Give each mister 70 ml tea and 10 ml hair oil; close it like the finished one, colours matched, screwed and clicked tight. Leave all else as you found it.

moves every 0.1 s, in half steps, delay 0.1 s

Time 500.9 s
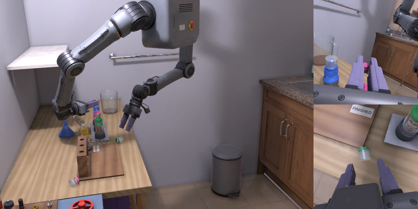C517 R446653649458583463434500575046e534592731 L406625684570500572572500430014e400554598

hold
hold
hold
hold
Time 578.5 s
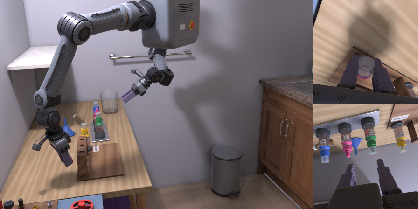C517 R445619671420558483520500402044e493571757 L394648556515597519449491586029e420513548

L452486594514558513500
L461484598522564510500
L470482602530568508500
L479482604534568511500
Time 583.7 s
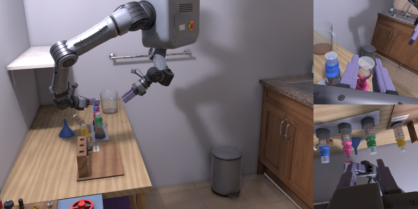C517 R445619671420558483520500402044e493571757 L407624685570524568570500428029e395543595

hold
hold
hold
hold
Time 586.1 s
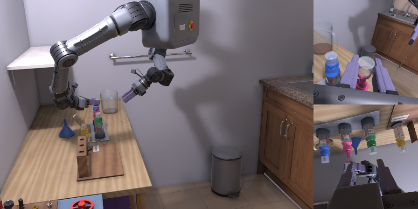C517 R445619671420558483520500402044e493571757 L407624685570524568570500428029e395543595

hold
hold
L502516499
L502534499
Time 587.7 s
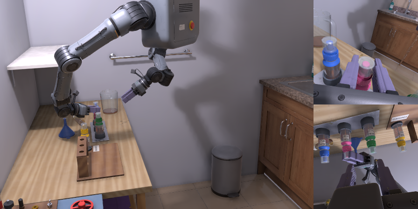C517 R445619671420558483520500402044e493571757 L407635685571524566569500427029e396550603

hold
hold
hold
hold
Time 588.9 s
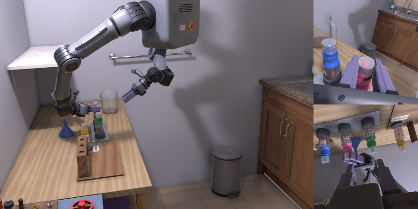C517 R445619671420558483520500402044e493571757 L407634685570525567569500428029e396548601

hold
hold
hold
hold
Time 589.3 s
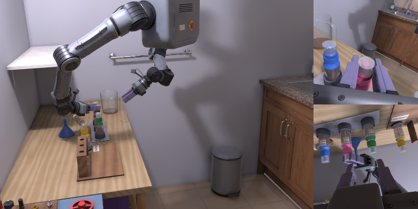C517 R445619671420558483520500402044e493571757 L407633685570525567569500428029e396548600

hold
hold
hold
hold
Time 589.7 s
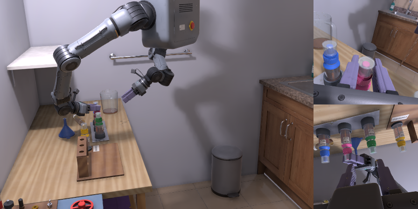C517 R445619671420558483520500402044e493571757 L407633685570524567569500428029e396548600

hold
hold
hold
hold
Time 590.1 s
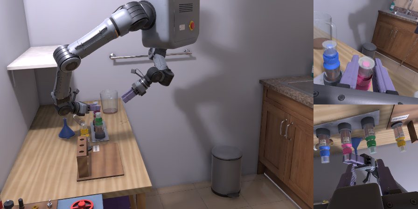C517 R445619671420558483520500402044e493571757 L407633685570524567569500428029e396548600

hold
hold
hold
L500508500
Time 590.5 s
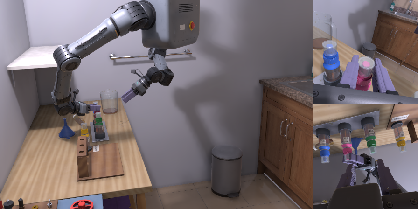C517 R445619671420558483520500402044e493571757 L407633685570524567569500428029e396548600

L500516500500500500515
L500512500
hold
L500500500
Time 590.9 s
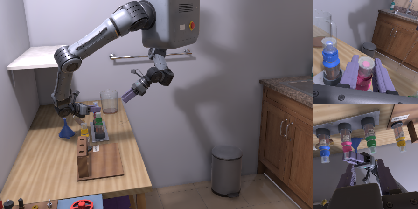C517 R445619671420558483520500402044e493571757 L407635685570524567569500428029e396549602

hold
hold
hold
hold
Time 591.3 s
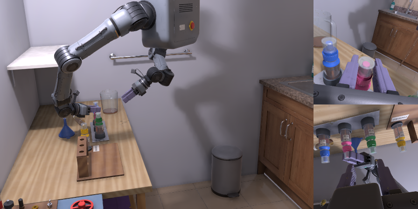C517 R445619671420558483520500402044e493571757 L407635685570525567569500428038e396549602

hold
hold
hold
hold
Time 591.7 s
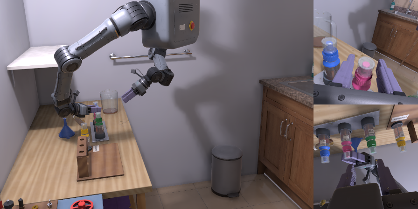C517 R445619671420558483520500402044e493571757 L407635685570524567569500428044e396549601

hold
hold
L500478500
L499454498
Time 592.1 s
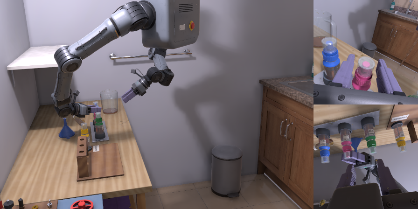C517 R445619671420558483520500402044e493571757 L407635685570524567569500428044e396548600

L496438493
L497434486
L491440457
L484452424
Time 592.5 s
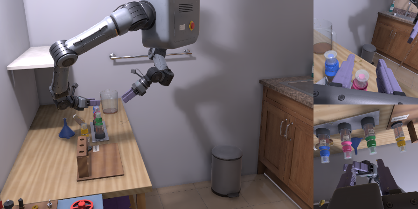C517 R445619671420558483520500402044e493571757 L407623683570525567569501428044e394541594

L480458408
L482460411
L486468430
L490480450
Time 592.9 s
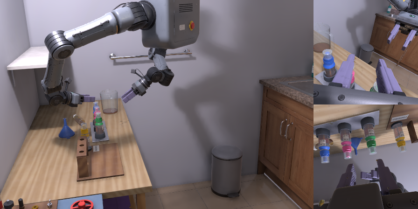C517 R445619671420558483520500402044e493571757 L402612663569525568570501428044e396528578

L495490475
hold
hold
hold
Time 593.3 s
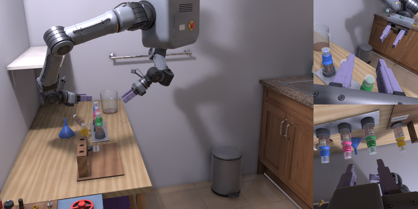C517 R445619671420558483520500402044e493571757 L401610658570525567569501428044e397527577

hold
hold
hold
hold
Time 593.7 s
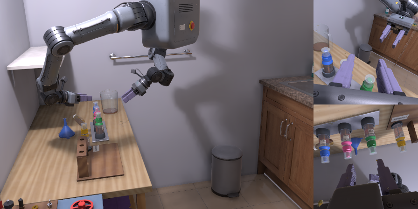C517 R445619671420558483520500402044e493571757 L401610658570524567569500428044e396527577

hold
hold
hold
hold
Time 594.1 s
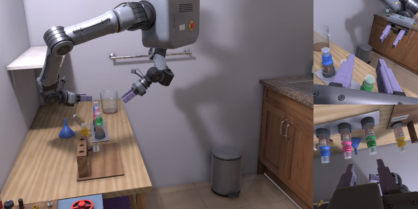C517 R445619671420558483520500402044e493571757 L401610658570525567569500428044e396527577

hold
hold
hold
hold
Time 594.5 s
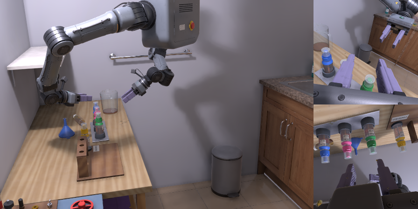C517 R445619671420558483520500402044e493571757 L401610658570524567569500428044e396527577

hold
hold
hold
hold
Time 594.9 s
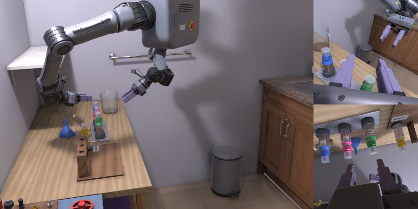C517 R445619671420558483520500402044e493571757 L401610658570524567569500428044e396527577

hold
hold
hold
hold
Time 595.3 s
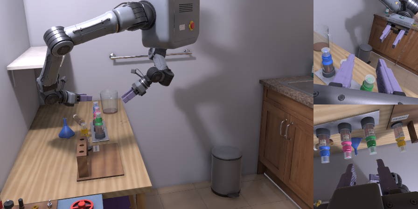C517 R445619671420558483520500402044e493571757 L401610658570524567569500428044e396527577

hold
hold
hold
hold
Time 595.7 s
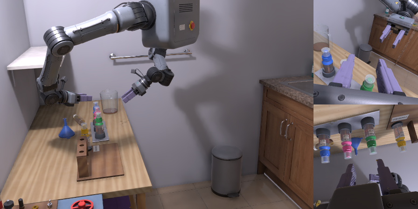C517 R445619671420558483520500402044e493571757 L401610658570525567569500428044e396527577

hold
hold
hold
hold
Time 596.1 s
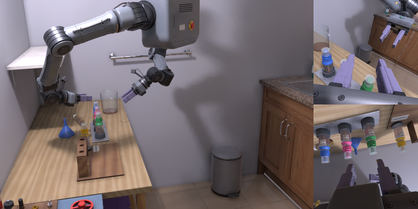C517 R445619671420558483520500402044e493571757 L401610658570524567569500428044e396527577

hold
hold
hold
hold
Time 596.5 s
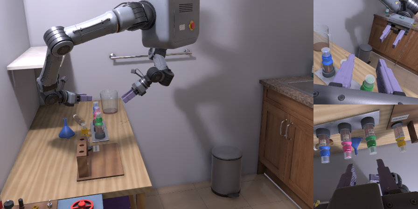C517 R445619671420558483520500402044e493571757 L401610658570525567569500428044e396527577

hold
hold
hold
hold
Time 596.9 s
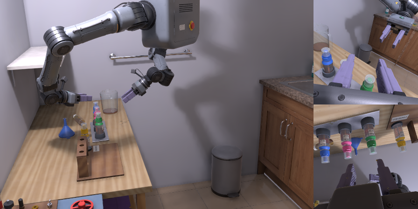C517 R445619671420558483520500402044e493571757 L401610658570525567569500428044e396527577

hold
hold
hold
hold
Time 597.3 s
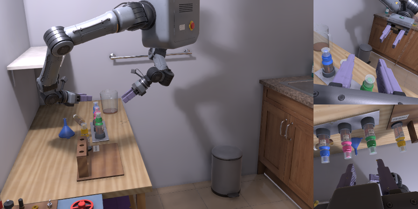C517 R445619671420558483520500402044e493571757 L401610658570524567569500428044e396527577

hold
hold
hold
hold
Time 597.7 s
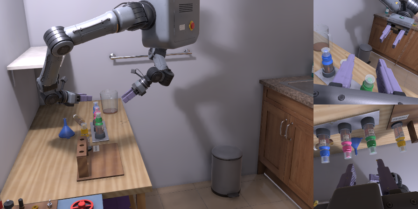C517 R445619671420558483520500402044e493571757 L401610658570524567569500428044e396527577

hold
hold
hold
hold
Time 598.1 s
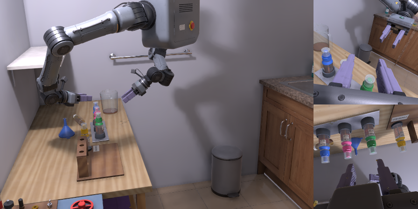C517 R445619671420558483520500402044e493571757 L401610658570525567569500428044e396527577

hold
hold
hold
hold
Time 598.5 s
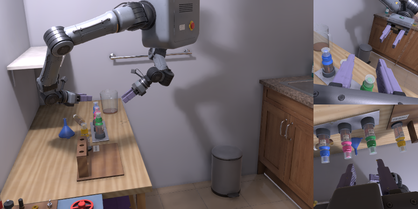C517 R445619671420558483520500402044e493571757 L401610658570524567569500428044e396527577

hold
hold
hold
hold
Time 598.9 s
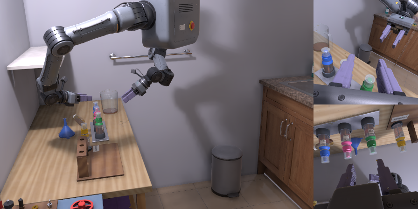C517 R445619671420558483520500402044e493571757 L401610658570525567569500428044e396527577

hold
hold
hold
hold
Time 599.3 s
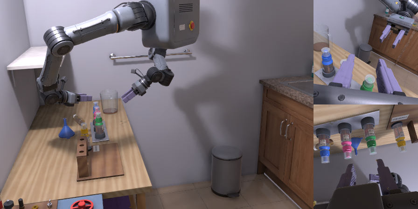C517 R445619671420558483520500402044e493571757 L401610658570524567569500428044e396527577

hold
hold
hold
hold
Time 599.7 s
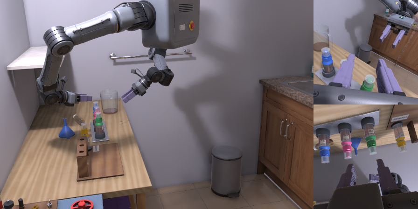C517 R445619671420558483520500402044e493571757 L401610658570524567569500428044e396527577

hold
hold
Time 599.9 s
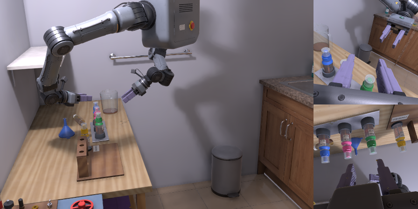C517 R445619671420558483520500402044e493571757 L401610658570524567569500428044e396527577

hold
hold
hold
hold
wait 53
done
